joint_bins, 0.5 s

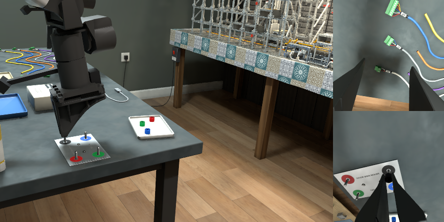R joints 11 -1 126 48 93 15, 295 -250 31, 14 -2 -99, 6 100 -1, 12. L joints 0 31 71 84 88 -1, 397 292 102, -10 -4 -99, 1 100 -4, 75. Camera 145 -902 325, 49 80 -35, 86 -50 5

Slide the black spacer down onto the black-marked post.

128 136 133 118 128 128 6 128 128 128 128 128 128 255
